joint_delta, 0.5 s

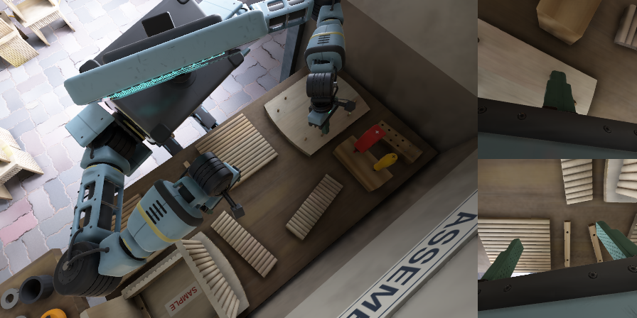R joints 142 42 -86 123 -69 96 -98, 403 -156 200, 0 0 -100, 0 -100 0, 110. L joints 133 60 -102 125 70 -74 69, 512 263 79, 39 -1 -92, 2 -100 2, 0. Torso joints 304. Base. Camera 556 -206 880, -26 22 -94, 77 64 -6

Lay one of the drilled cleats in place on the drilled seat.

R501502501503500500501500 L501501500504498499503500 B475479499
